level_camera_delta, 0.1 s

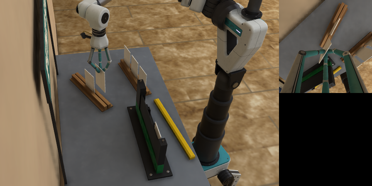R -138 951 1183, 0 100 0, 80 0 60, 0, tips 0 -7 199, 4 3 199, -4 3 199. Base. Camera 1174, 4 68 74, 100 -5 0

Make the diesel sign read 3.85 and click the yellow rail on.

R503431499501507499516t500516493i481488491m517487491
